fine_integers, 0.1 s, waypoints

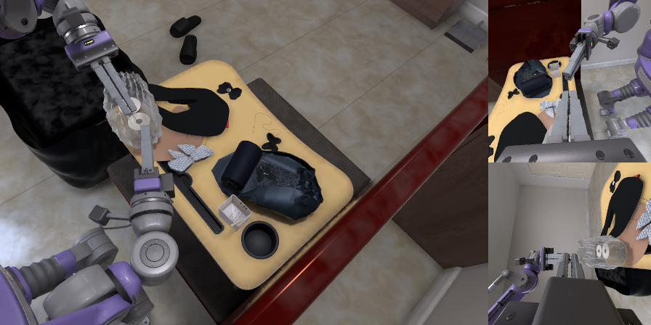R 368 47 450, 48 87 -6, -7 -3 -100, 5. L 372 116 457, -2 -82 -57, -100 4 -3, 2. Camera 265 -278 943, 38 29 -88, 75 -65 11
36767,4718,44988,-15776,4506,-3484,547,37189,11586,45746,15975,-16812,8656,208

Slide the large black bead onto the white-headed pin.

36829,5420,45004,-15792,4525,-3473,688,37212,11523,45729,15961,-16910,8625,0
